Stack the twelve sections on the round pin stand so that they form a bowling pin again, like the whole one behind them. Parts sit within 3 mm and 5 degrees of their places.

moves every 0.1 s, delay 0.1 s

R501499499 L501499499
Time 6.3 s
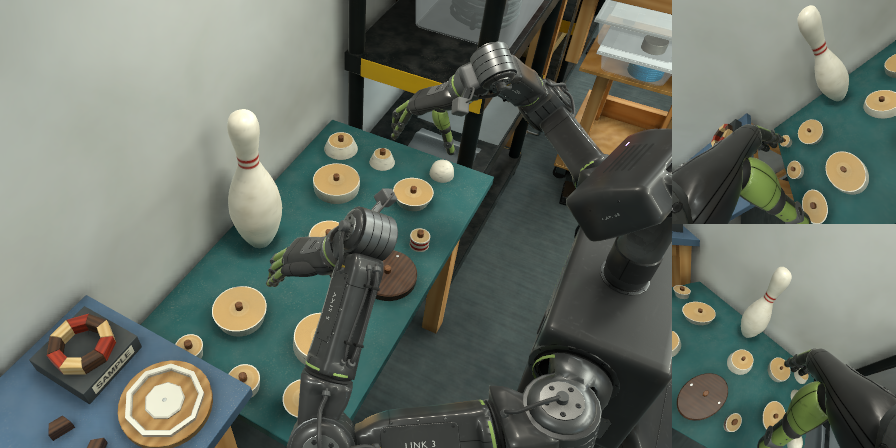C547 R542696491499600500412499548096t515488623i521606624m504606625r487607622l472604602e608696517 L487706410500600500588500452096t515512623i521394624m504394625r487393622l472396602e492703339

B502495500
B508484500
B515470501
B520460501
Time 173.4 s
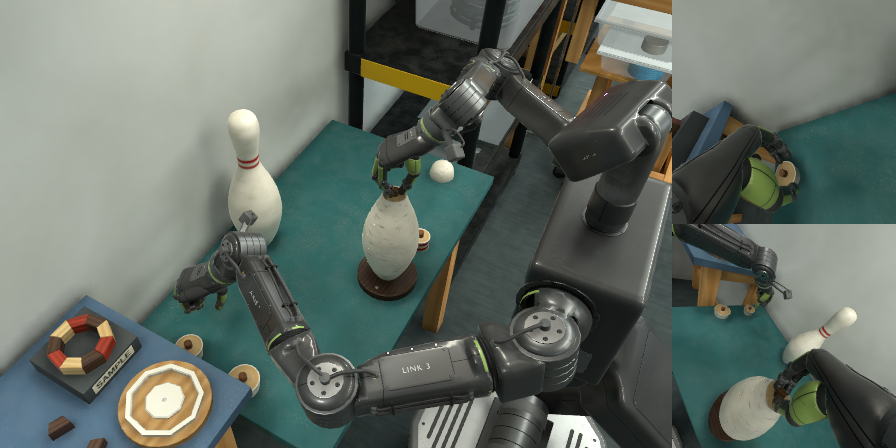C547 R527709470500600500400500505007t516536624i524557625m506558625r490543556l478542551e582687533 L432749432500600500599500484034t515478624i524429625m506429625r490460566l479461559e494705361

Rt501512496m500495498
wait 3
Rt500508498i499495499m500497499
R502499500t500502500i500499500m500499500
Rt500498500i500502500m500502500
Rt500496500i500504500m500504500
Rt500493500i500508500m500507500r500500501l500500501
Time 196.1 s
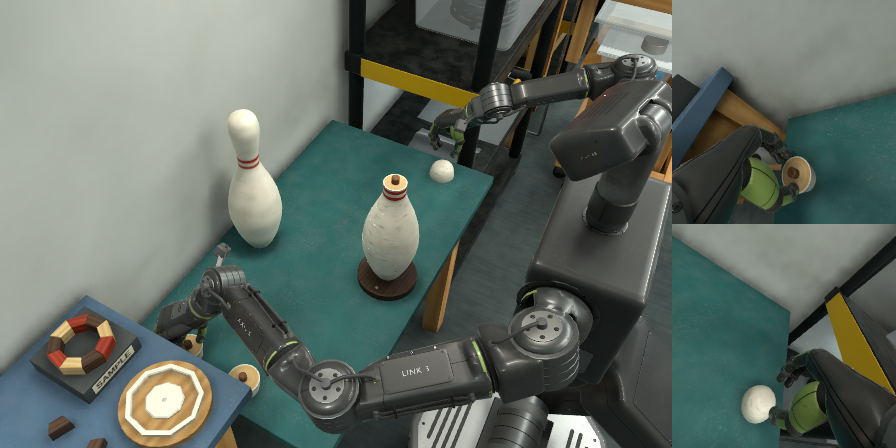C547 R569757555500600500430500572034t515522624i524571625m507571625r490540566l478539559e661695538 L421764421500600499600500499034t515478624i524429625m506429625r490460566l479461559e495712361

hold
L500500499t500498500m500501500
L499502500t501493499i500503500m500503499r500500499l500500499
L499504500t500498500i500501500m500501500r500499500l500501500
L500505500t501494499i499503500m500503500r500500499l500500499
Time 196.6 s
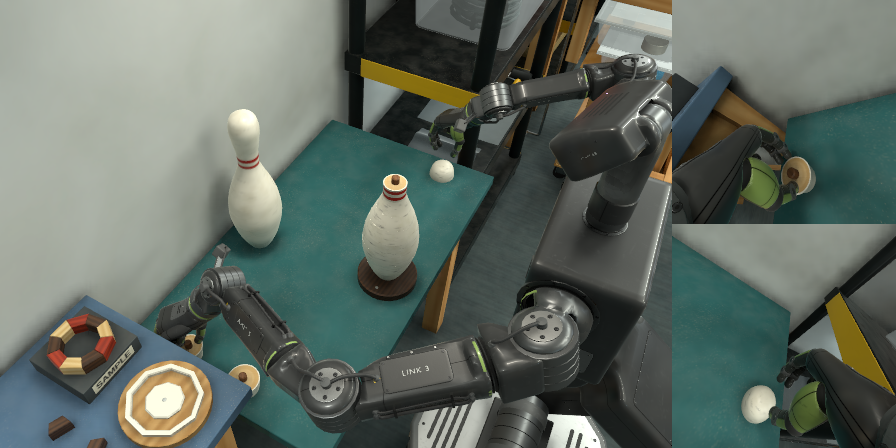C547 R569757555500600500430500572034t515522624i524571625m507571625r490540566l478539559e661695538 L420764421500600499600500499029t515474624i524430625m506430625r490460566l479461559e495712362

L501505500t499500500i500501500m500500501r500500501l500500501
L501504500t500494499i500503499m500503499r500500499l500500499
L500503499t499500500i500501500m500501500r500500501l500500501
L500502499t501495499i500503500m500504499r500500499l500500499
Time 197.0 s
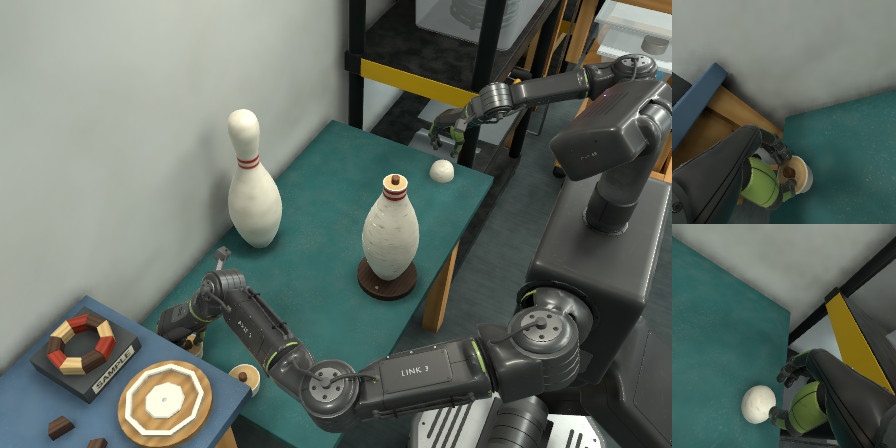C547 R569757555500600500430500572034t515522624i524571625m507571625r490540566l478539559e661695538 L420767421500600499600500499024t515471623i524433625m506432625r490460565l479461559e495713362

Lt500501500i500499500m500500501r500500501l500500501
Lt500503501
Li500499500
hold
Lt500496501i500503501m500505500
L501500498t500495500i500503500
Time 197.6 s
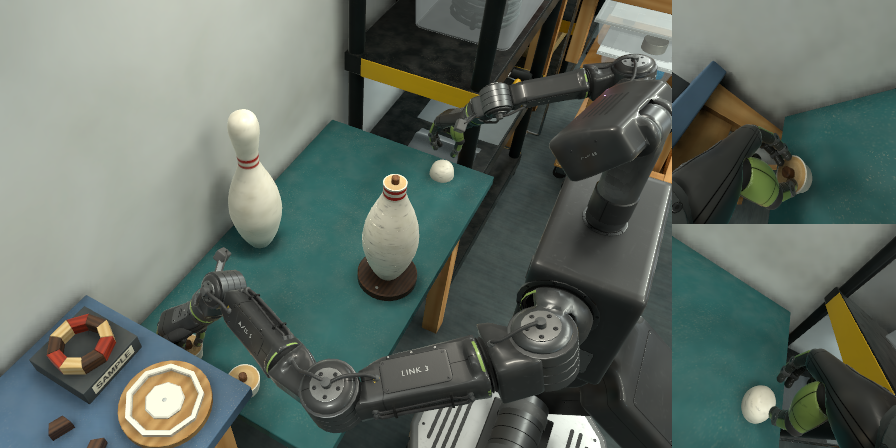C547 R569757555500600500430500572034t515522624i524571625m507571625r490540566l478539559e661695538 L420767421500600499600500499026t515473624i524433625m506433625r490460566l478461560e495713363

L502500498t500494500i500504500m500506500
Lt500494500i500505500m500506500
Lt500495500m500506500
Lt500495500i500505500m500506500
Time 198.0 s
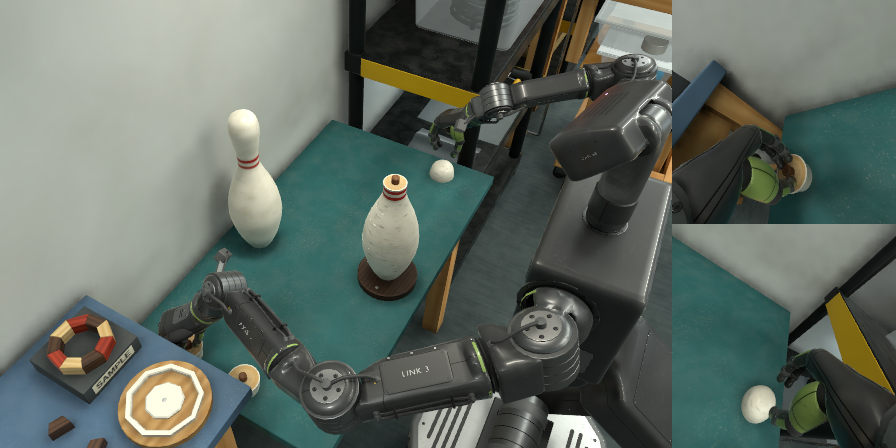C547 R569757555500600500430500572034t515522624i524571625m507571625r490540566l478539559e661695538 L421767421500600500600500499015t515468625i524437625m506439626r490460566l478461560e495713362

Lt500499499i500505500m500501499
R500499499 Li500505500
Li500505500
Lt500494499i500501499m500504499
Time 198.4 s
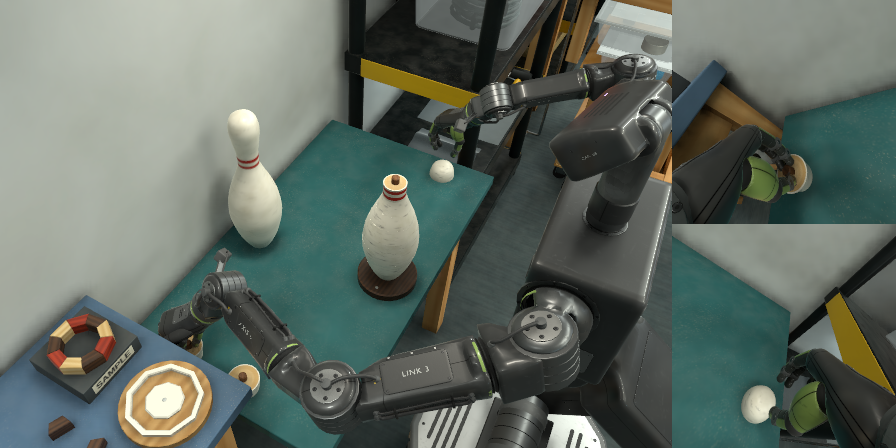C547 R569757555500600500430500572034t515522624i524571625m507571625r490540566l478539559e661695538 L421767421500600499600500499011t515467625i524442626m507441626r490460566l478461560e495713362

Lt501489497i499502498m499506498r500500498l501500498
Lt501485496i499504498m499507498r500500497
Ll501499497
Li499505498r500500497
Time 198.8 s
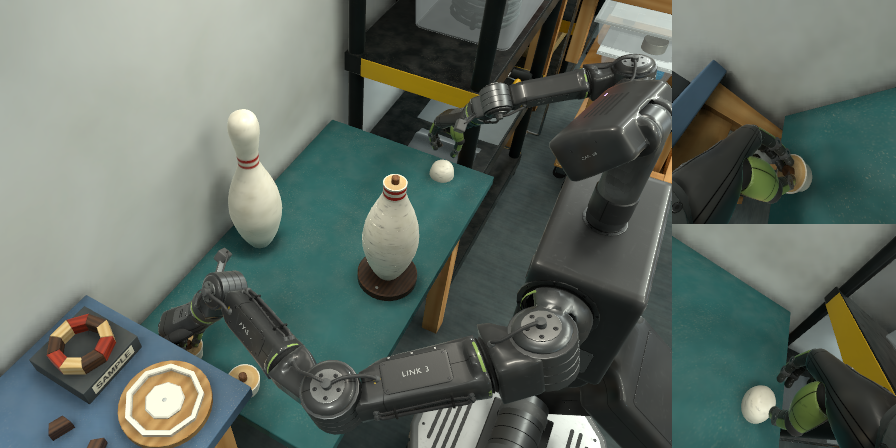C547 R569757555500600500430500572034t515522624i524571625m507571625r490540566l478539559e661695538 L421768421500600499600500499008t515466624i524443625m506442625r490460565l479461558e495713362

Li498506498r500500497l501500497
Lm500507497l500500498
Lt501487496r500500497l500500498
Ll500500498
L500499499r500499497l500499498
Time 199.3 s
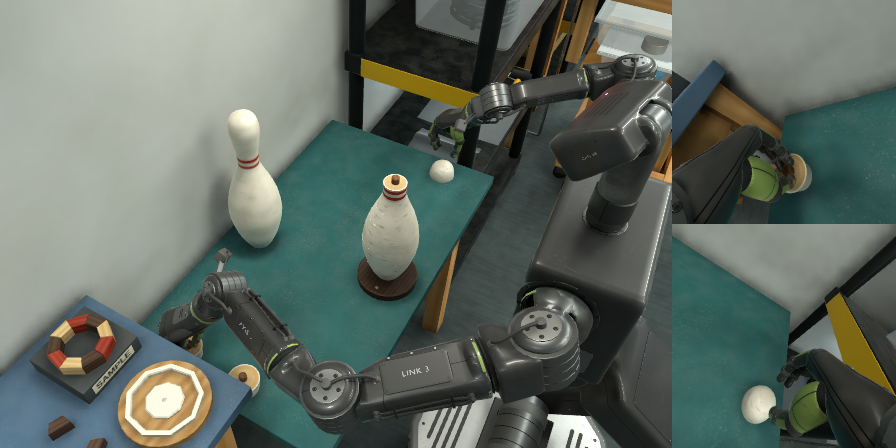C547 R569757555500600500430500572034t515522624i524571625m507571625r490540566l478539559e661695538 L421768421500600499600500499008t515465624i523443625m506443626r490460560l479460555e495713362

L500498499
L501496499r500499498l500499498
L502494499
L503491500
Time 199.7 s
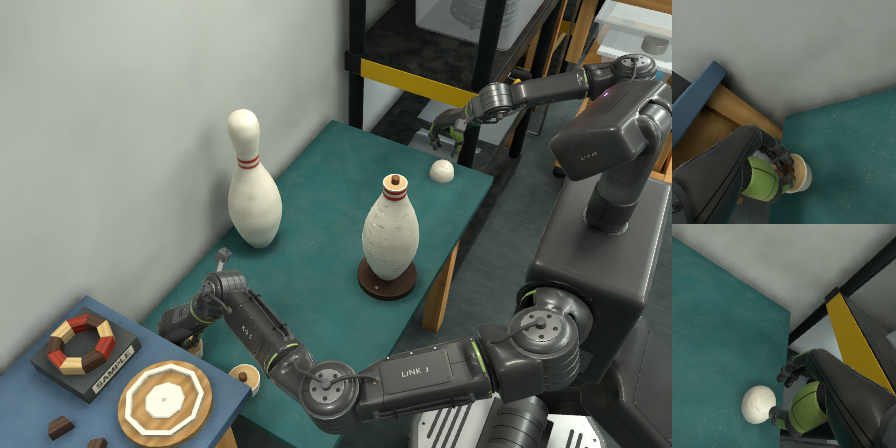C547 R569757555500600500430500572034t515522624i524571625m507571625r490540566l478539559e661695538 L421767421500600499600500499008t515465624i523442625m506443626r490459558l478459552e495713362

L503489502i499507498r500499499l500499499
L505488505e498492501
L507489507
L509488510t500487496r500499499
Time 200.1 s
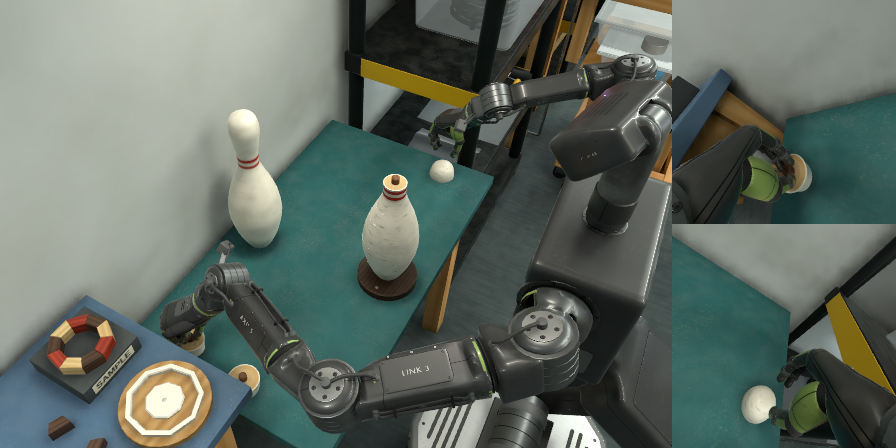C547 R569757555500600500430500572034t515522624i524571625m507571625r490540566l478539559e661695538 L423763423500600500600500499007t515465624i524443626m506443626r490458557l478458551e495711361

L512486513
L516484514500503499500
L519483515500505499500
L520479513500506500500
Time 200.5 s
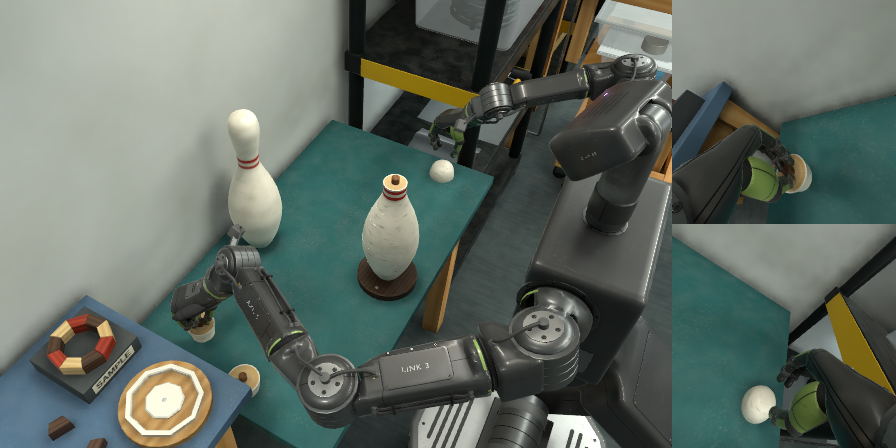C547 R569757555500600500430500572034t515522624i524571625m507571625r490540566l478539559e661695538 L429757429500600500600500496007t515465624i524443626m506443626r490457556l478458551e495709362

L520476512500507500500
L520475509500507500500
L521474508500507500500
L522473508500507499500e499487496
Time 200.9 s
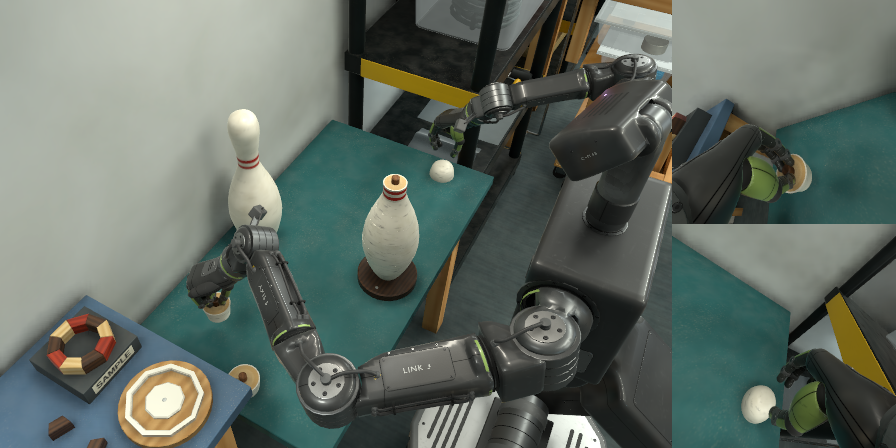C547 R569757555500600500430500572034t515522624i524571625m507571625r490540566l478539559e661695538 L438747434499600499599500486007t515465624i524443626m506443626r490457556l478458551e494706361

L522473508500508499500
L522473507500508500500
L522473507500507500500
L522475507500507499500
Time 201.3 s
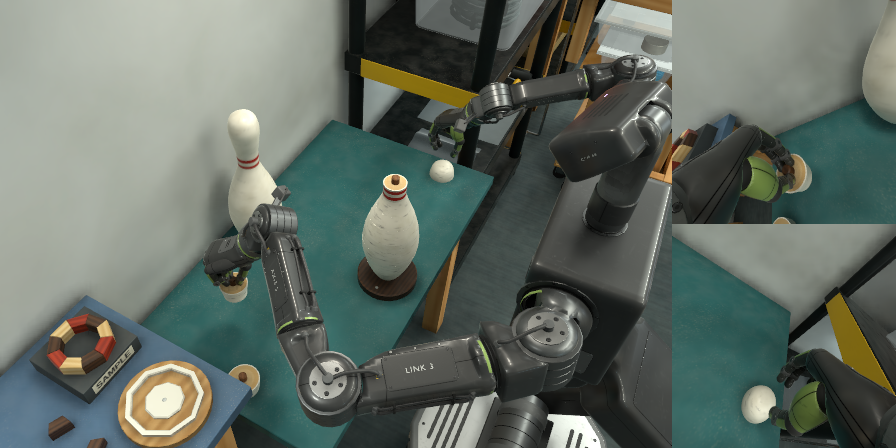C547 R569757555500600500430500572034t515522624i524571625m507571625r490540566l478539559e661696538 L447735438499600499597500475007t515465624i524443626m506443626r490457556l478458551e494701359

L522476508500508499500
L522476508500507500500
L522475508500507500500
L522474509500508500500
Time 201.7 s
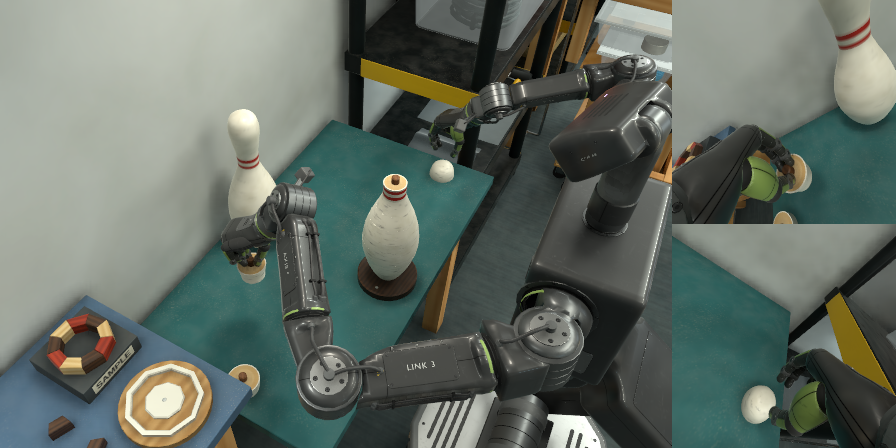C547 R569757555500600500430500572034t515522624i524571625m507571625r490540566l478539559e661696538 L457725442500600499593500464007t515465624i524443626m506443626r490457556l478458551e494697359

L523473509500508499500e500486504
Re500499500 L523473507501507499500
L522472506500507500500
L521472507500507500500
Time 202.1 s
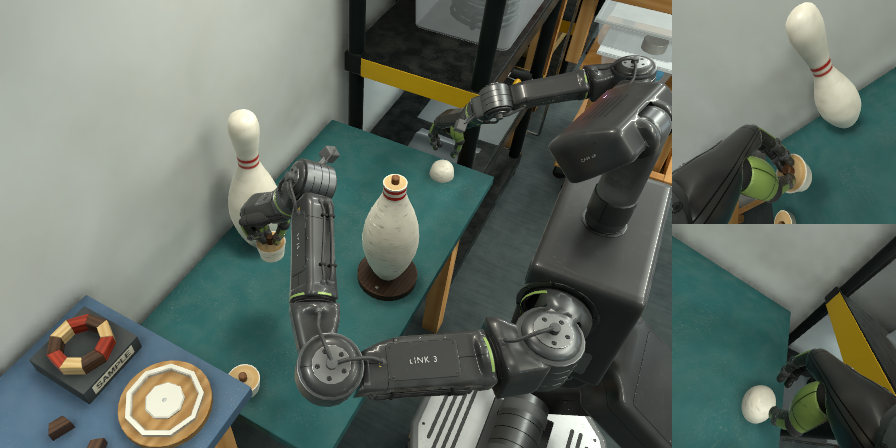C547 R569757555500600500430500572034t515522624i524571625m507571625r490540566l478539559e661696538 L467713446500600500589500454007t515465624i524443626m506443626r490457556l478458551e494691361

L520476507500507499500
L521473506500508500500
L522473506500508500500
L523473506500507500500
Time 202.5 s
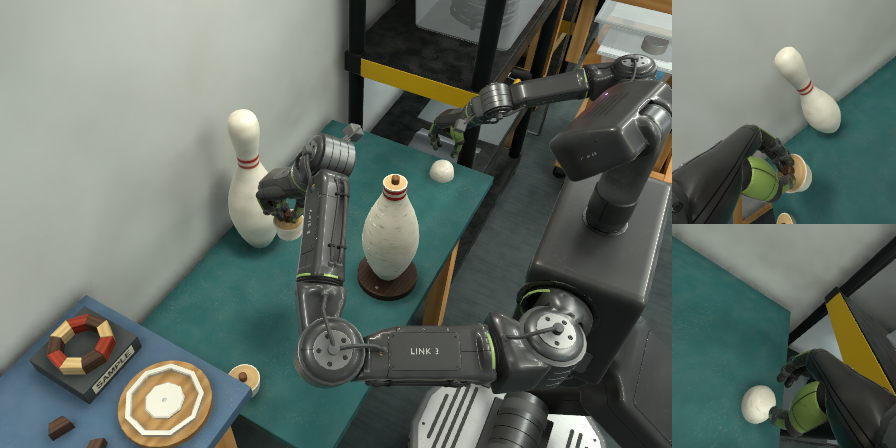C547 R569757555500600500430500572034t515522624i524571625m507571625r490540566l478539559e661695538 L476702449500600499583500444007t515465624i524443626m506443626r490457556l478458551e494685364

L524473507500507500500
L523474507500507499500
L524475508501507499500t501487496i498507497
L525478508501507500500
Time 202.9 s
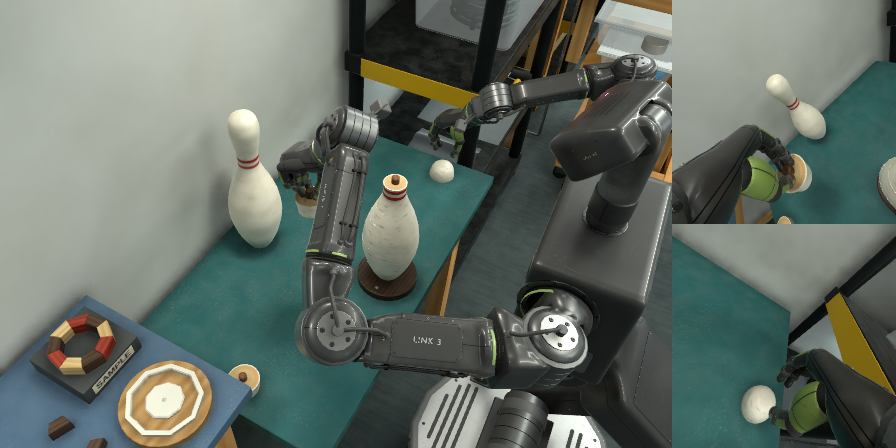C547 R569757555500600500430500572034t515522624i524571625m507571625r490540566l478539559e661695538 L487690452500600499576499435007t515465624i524443626m506443626r490457556l478458551e495679369

L527482509500507500500
L528488510500507500500
L528494511500507500500
L528498512500507500500
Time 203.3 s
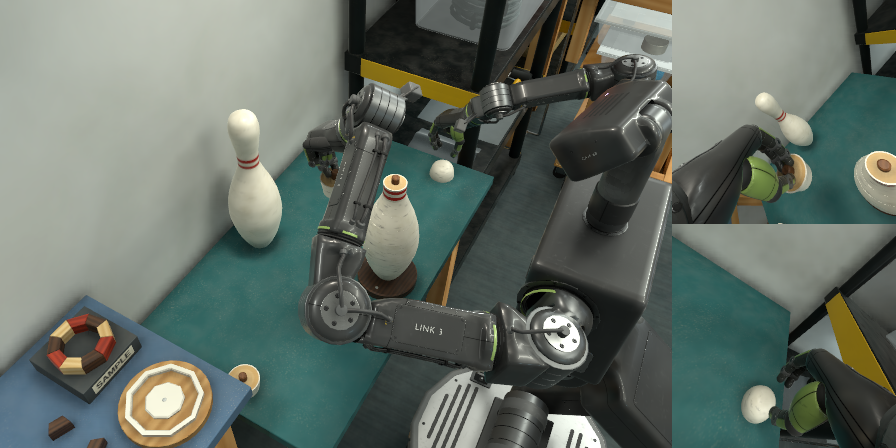C547 R569757555500600500430500572034t515522624i524571625m507571625r490540566l478539559e661695538 L499684457500600499569500427007t515465624i523443625m506443626r490457556l478458551e496675375

L527499512500506499500
L525499511500506499500
L524499510501505500500
L523499509501505500500
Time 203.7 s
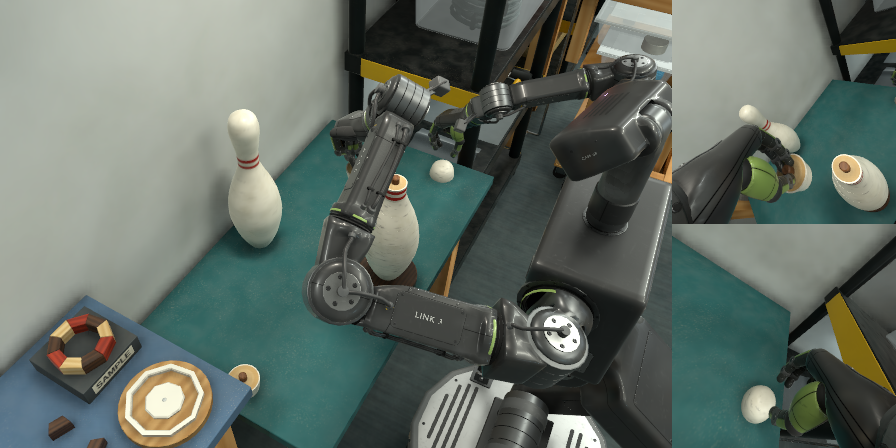C547 R569757555500600500430500572034t515522624i524571625m507571625r490540566l478539559e661695538 L511684463500600499561499421007t515465624i523443625m506443626r490457556l478458551e497673381

L521500508500504500500
L519500507
L516500505
L513500504
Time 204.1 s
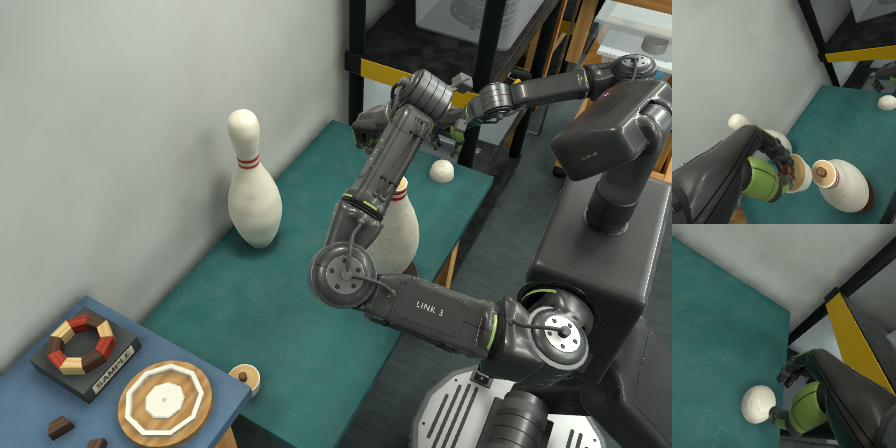C547 R569757555500600500430500572034t515522624i524571625m507571625r490540566l478539559e661695538 L520684467500600499558500418007t515465624i523443625m506443626r490457556l478458551e498671387

L511500504
L510501503
L508503503
L506503502e501498503
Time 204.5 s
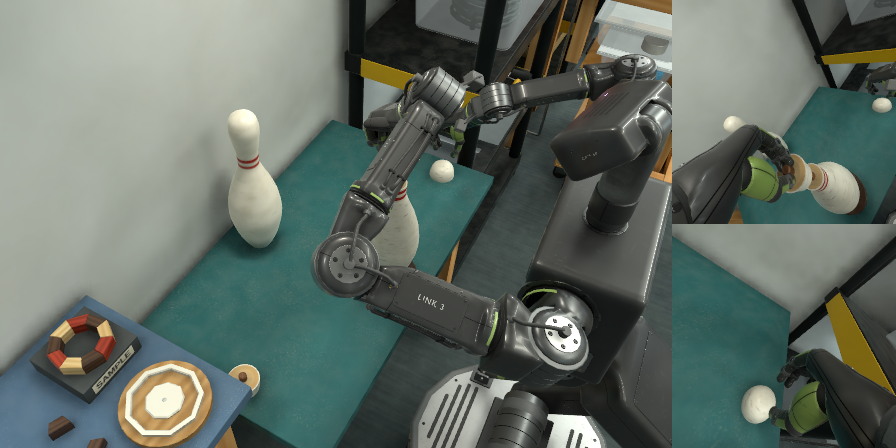C547 R569757555500600500430500572034t515522624i524571625m507571625r490540566l478539559e661695538 L524685469500600499558500419007t515465624i523443625m506443626r490457556l478458551e500670391

L504503501
L502503500
L501503499
L500501499
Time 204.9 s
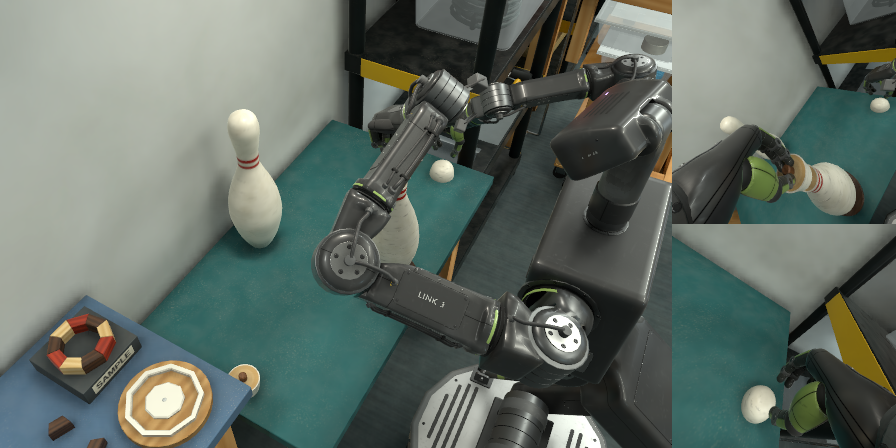C547 R569757555500600500430500572034t515522624i524571625m507571625r490540566l478539559e661695538 L526687470500600499558499418007t515465624i523443625m506443626r490457556l478458551e500670392

hold
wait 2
L500500499
L501500499
L501501499
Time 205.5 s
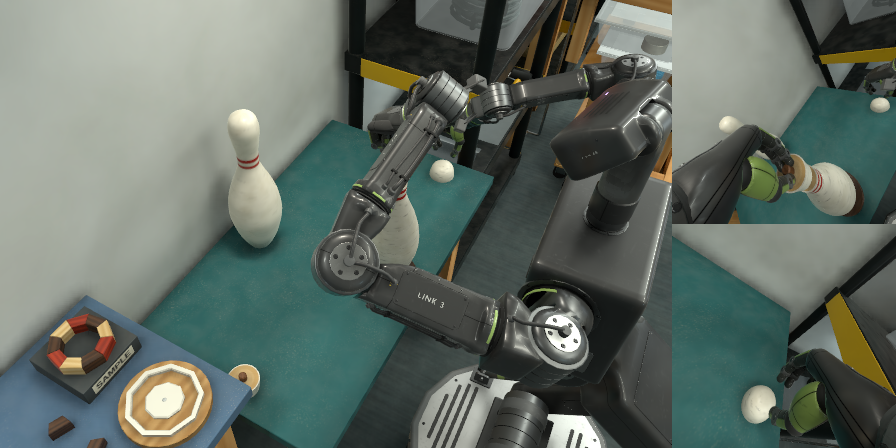C547 R569757555500600500430500572034t515522624i524571625m507571625r490540566l478539559e661695538 L526687470500600499558499418007t515465624i523443625m506443626r490457556l478458551e500671392

L501501498
L501501498
L501502498
L501502499
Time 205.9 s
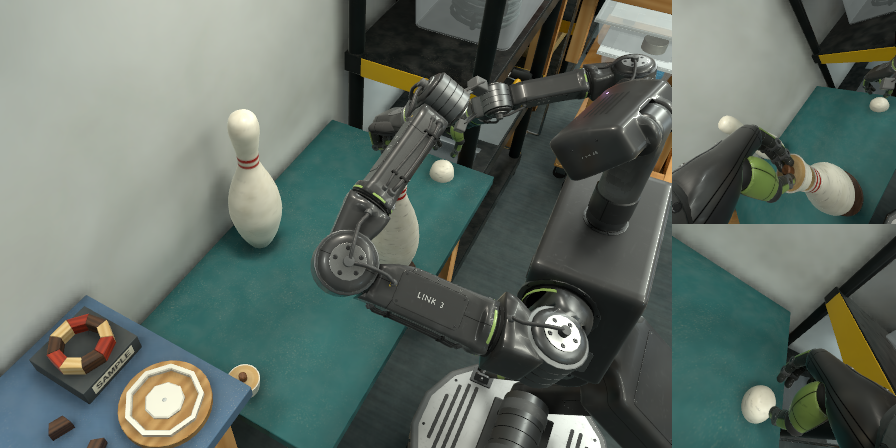C547 R569757555500600500430500572034t515522624i524571625m507571625r490540566l478539559e661695538 L526688470500600499558499418007t515465624i523443625m506443626r490457556l478458551e500671392

L501501499
L501501498
L500502498
L499502498
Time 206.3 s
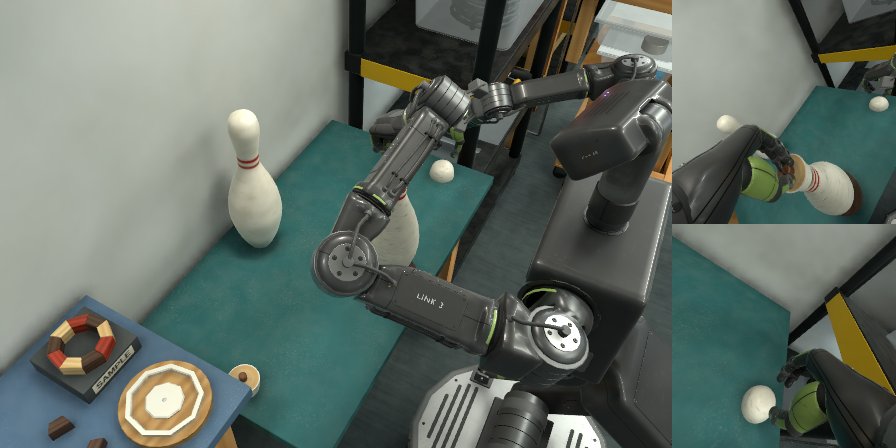C547 R569757555500600500430500572034t515522624i524571625m507571625r490540566l478539559e661695538 L527689470500600499558500418007t515465624i523443625m506443626r490457556l478458551e499672392

hold
L500501499
L500501499
L500502499
